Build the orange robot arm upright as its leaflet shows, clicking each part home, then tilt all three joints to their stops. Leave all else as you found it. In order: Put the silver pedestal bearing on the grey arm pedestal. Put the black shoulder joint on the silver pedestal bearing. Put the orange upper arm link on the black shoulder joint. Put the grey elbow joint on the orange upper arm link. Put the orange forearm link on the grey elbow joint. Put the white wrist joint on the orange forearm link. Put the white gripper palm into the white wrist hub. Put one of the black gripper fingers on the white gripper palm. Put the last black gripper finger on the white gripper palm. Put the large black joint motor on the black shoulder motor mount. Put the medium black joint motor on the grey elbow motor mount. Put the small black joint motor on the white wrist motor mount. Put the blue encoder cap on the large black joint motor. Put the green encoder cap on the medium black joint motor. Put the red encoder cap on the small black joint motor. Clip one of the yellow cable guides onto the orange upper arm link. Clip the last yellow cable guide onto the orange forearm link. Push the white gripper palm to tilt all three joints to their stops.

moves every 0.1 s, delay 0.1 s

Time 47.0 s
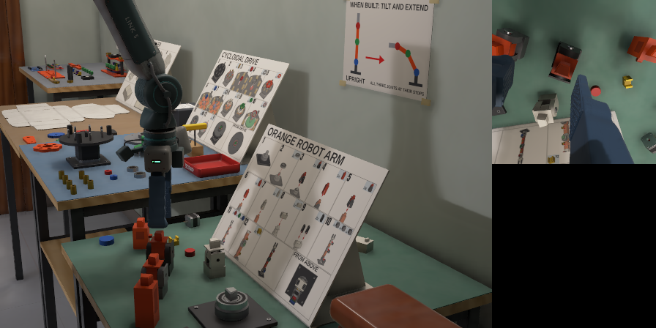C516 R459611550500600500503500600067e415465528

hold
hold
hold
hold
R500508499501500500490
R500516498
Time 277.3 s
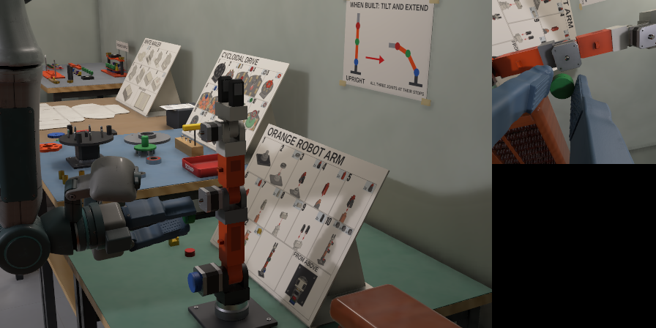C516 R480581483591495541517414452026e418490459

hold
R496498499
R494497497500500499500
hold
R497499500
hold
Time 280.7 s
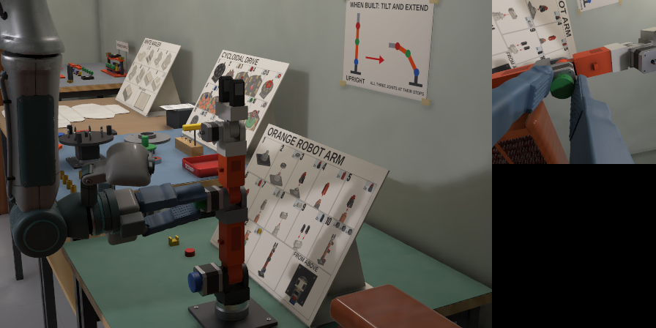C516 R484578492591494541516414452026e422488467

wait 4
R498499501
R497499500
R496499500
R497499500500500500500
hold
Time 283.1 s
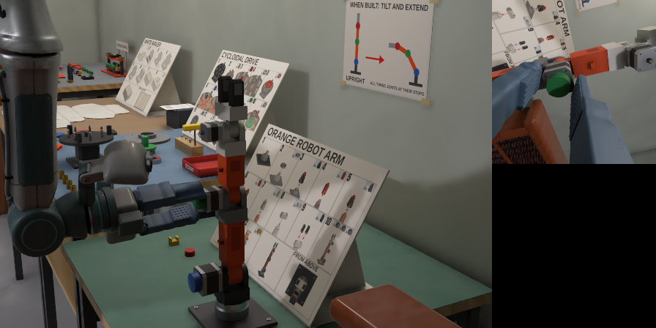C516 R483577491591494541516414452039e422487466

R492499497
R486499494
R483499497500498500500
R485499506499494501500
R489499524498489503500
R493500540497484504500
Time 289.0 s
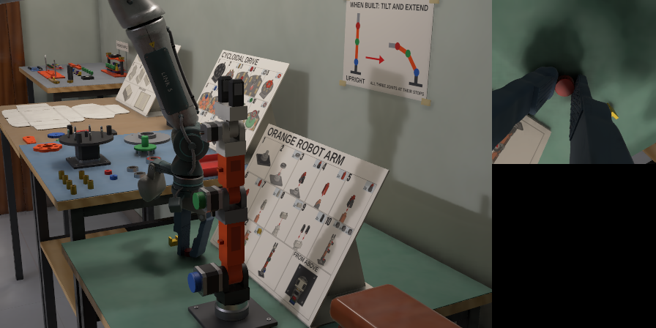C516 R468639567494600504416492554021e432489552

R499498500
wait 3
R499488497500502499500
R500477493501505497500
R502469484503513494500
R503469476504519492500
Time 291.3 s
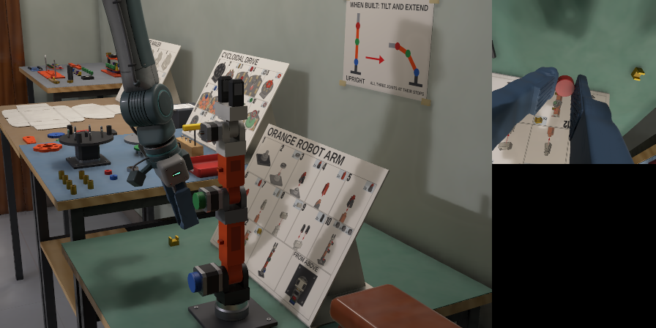C516 R471611545526595518463493593021e426459530

R504467468516526491500
R504465467518527492500
R504466468520526492500
R504467469522525492500
R504468470523524493500
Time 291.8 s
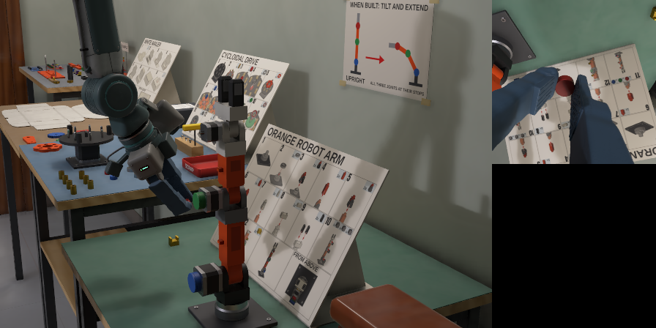C516 R473595528549583528504466594021e421449513

R504468471524522494500
R504469472526521494500
R503471473527520494500
R503472475528519495500
R502473477529517495500
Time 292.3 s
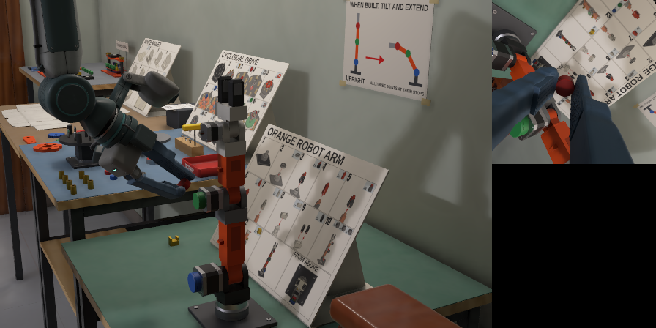C516 R476579513571561536531428562021e415446495

R502474477531515495500
R502475478532513496500
R502476479532512496500
R501477480532510496500
R501477481533508496500
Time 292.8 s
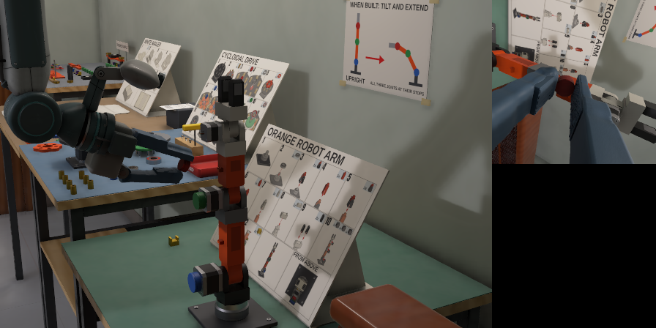C516 R477565500585534540535406505021e411450480

R501477481533506496500
R500479482533505497500
R500482485529503497500
R500485488524501497500
R499489492518500498500
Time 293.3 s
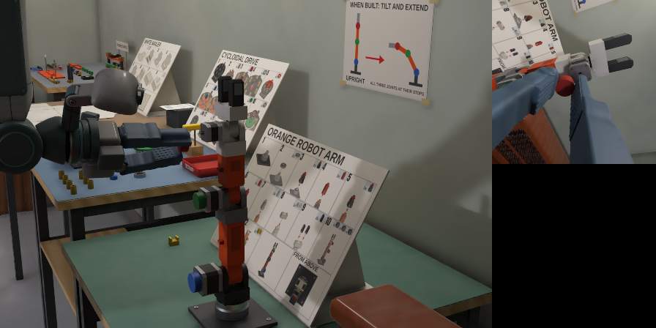C516 R478554489591505541527418449021e410457469

R499492494513500498500
R499495497
R499497500502500500500
R498498501
hold
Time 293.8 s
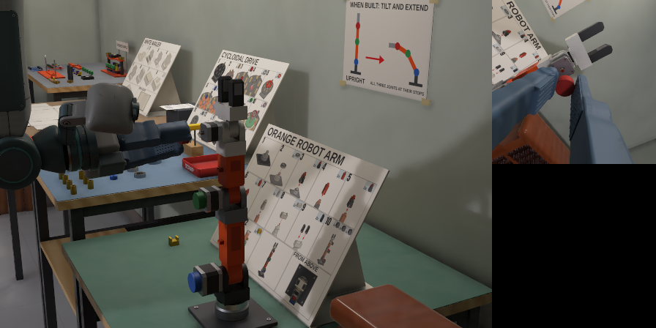C516 R478551486591495541525430434021e411461466

hold
hold
hold
R498498502
hold
R499499501
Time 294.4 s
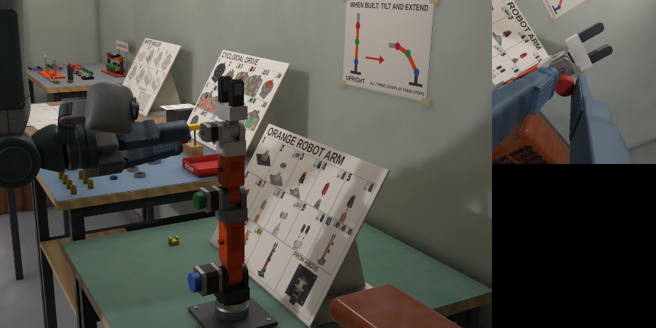C516 R478551487591495541526430434021e411461466

R499499500
hold
R501498503500500499500
R506498508
R510499510500501499500
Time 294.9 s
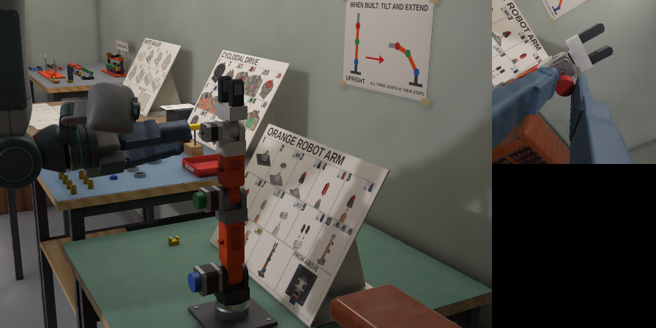C516 R479551487591494541525429434021e411461467

R510499509
R506498506
R502498503
hold
hold
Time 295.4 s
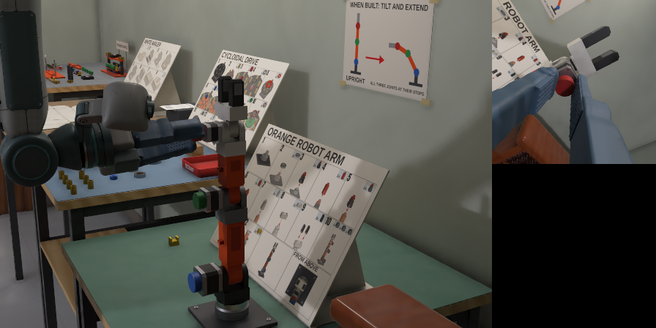C516 R483551490591494540524429433021e414462471

hold
R500498501
R503498502501499500500
R504498503
R504499503
R506499505
R506499504
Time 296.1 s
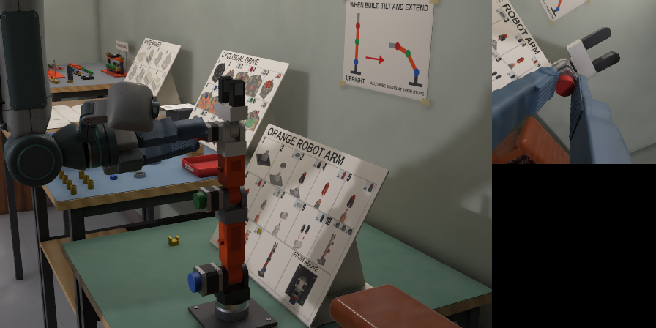C516 R485551491591493541525430433021e415462471

R505499503
R507500504
R508500505
R500499501
hold
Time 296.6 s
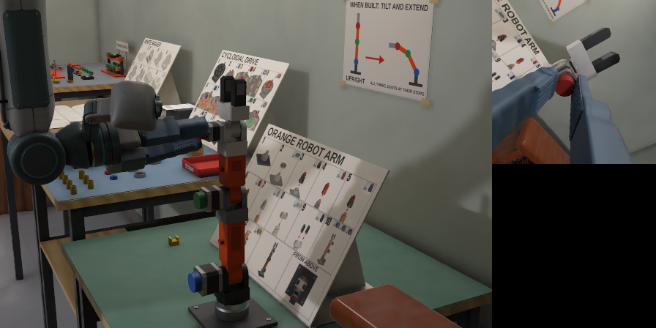C516 R485551492591494541525430433020e416462473

hold
hold
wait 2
R499500500
R497500499
R497500499
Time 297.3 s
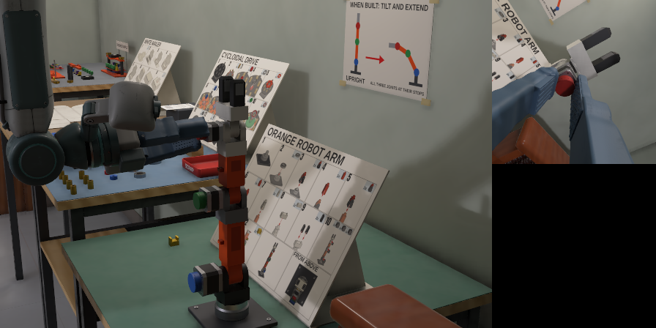C516 R485551491591493541525430433021e415462472

hold
hold
R498498500500500500500
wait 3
R498498500500500500512
hold
hold
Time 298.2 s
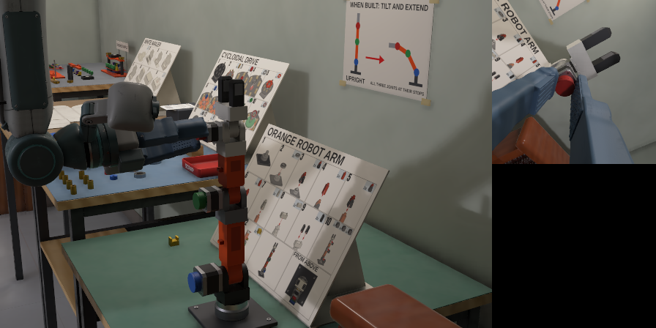C516 R484551491591493540524430433022e415462472

hold
R499499501
hold
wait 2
R499497499
R499497497499500500500
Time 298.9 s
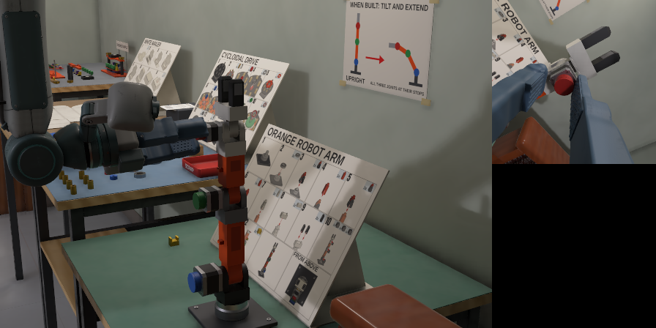C516 R484551491591493540525430433033e415462472

R499497497
hold
hold
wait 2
R491498498
R484498495501499500500
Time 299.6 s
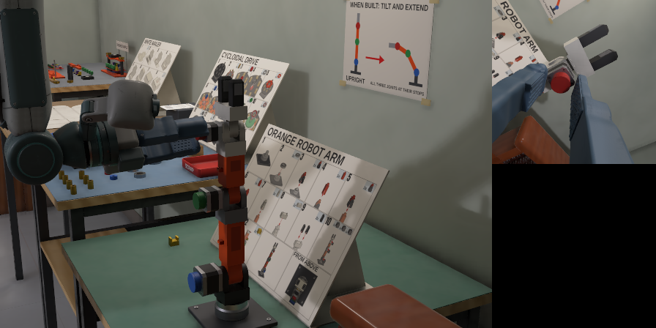C516 R485550490591494540525430433033e414461471

R480501497500497500500
R480505505498495501500
R481512522495491503500
R482518537492487505500
R480522545490484505500
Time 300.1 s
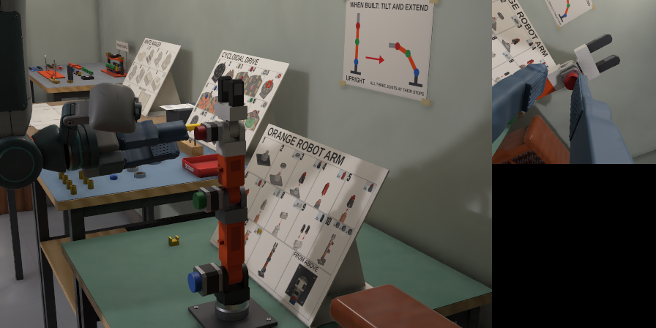C516 R476553492588497547531429437033e412461467

R477522547490482505500
R473521547490481504500
R471521546489480503500
R469521545489479502500
R466520543490479502500
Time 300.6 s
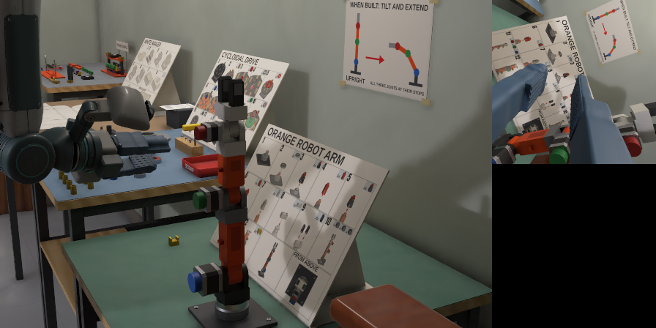C516 R464565517569514571552423465033e416462473

R463519542490479501500
R461518540490478500500
R459518538490476499500
R457519536490475498500
R455519534490473496500
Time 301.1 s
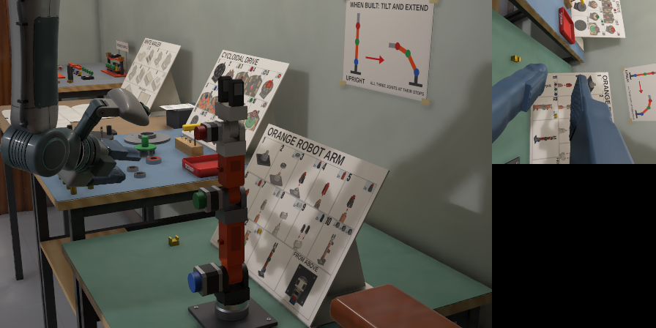C516 R445576538537530588559420502033e421462482

R454519531489471495500
R454519527489470494500
R455519523490469492500
R458520518491469491500
R463520513492469490500
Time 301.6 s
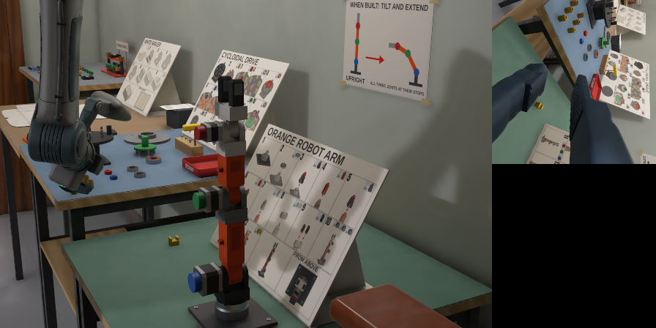C516 R422587554494545589538419544033e426463496

R469519508493468488500
R475519505493469487500
R482520503494470486500
R488520501495470486500
R496520500495470485500
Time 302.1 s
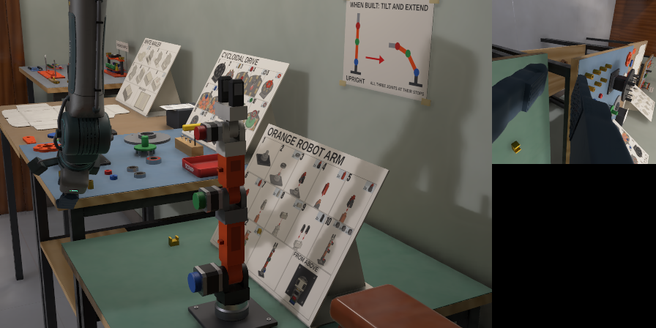C516 R407598558461561569489423562033e429464514

R502520499496470484500
R509520500497471484500
R515519501498471483500
R522519503498472482500
R527518505498472482500
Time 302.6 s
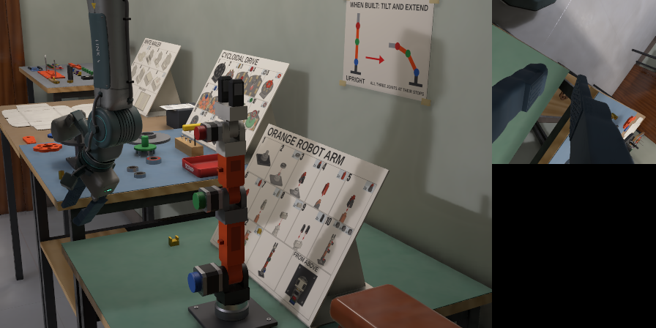C516 R410609558451578540437437546033e429465531

R532517509499472482500
R537516512500472482500
R541514515500473481500
R544512519500473480500
R546510523500474481500
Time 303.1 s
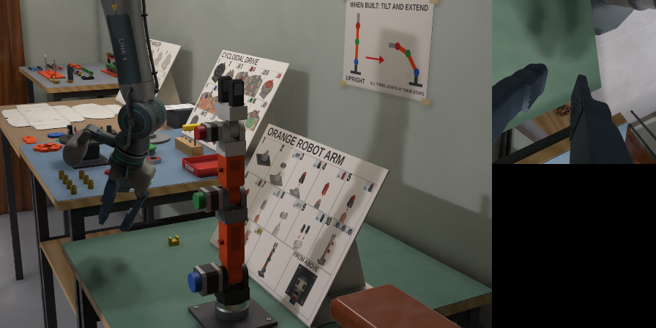C516 R429619563465592516407464504033e427467546

R546508525501475482500
R541505524501478483500
R533502522501482486500
R524500517501487489500
R516499512501492493500
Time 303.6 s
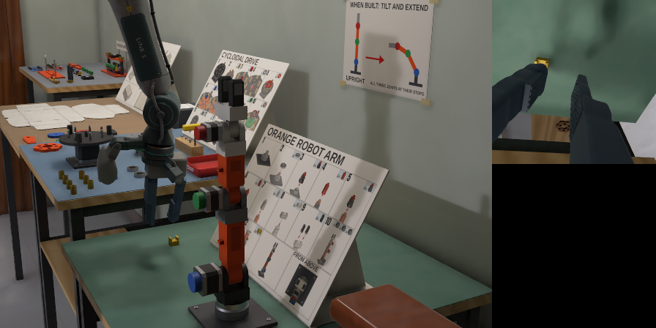C516 R452623575490599508408493462033e425471557

R508499506500496496500
hold
hold
hold
hold
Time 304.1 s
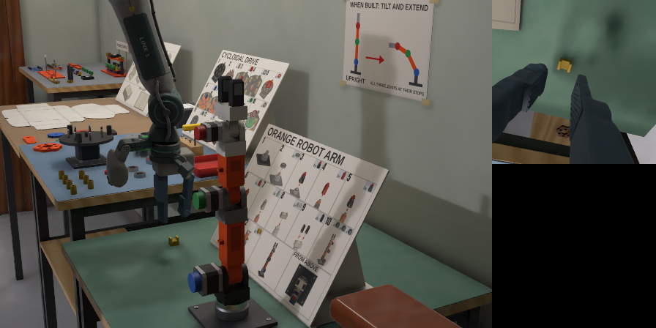C516 R457623578496600507411500455033e424471559

hold
R499499499
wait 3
R500507499501500500500
R501516500
R501523500
R502523500
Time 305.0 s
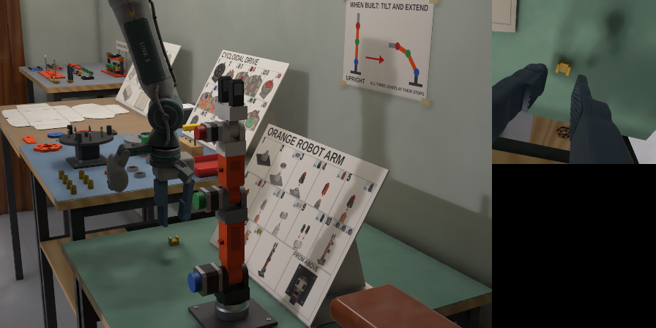C516 R457627578496600508411500455033e426475559

R501520499
R501515500
R500510501
R501507501
R500504500
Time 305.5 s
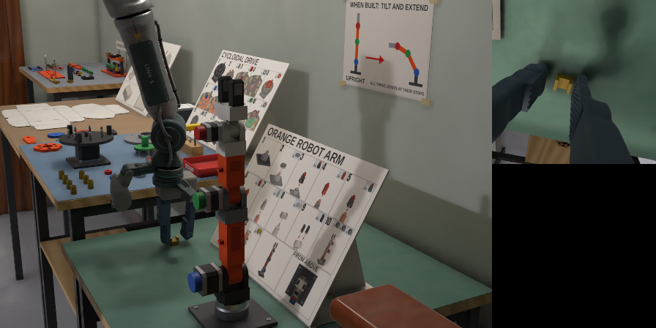C516 R458637578496600508411500455033e428484560

hold
hold
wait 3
R500498501
hold
hold
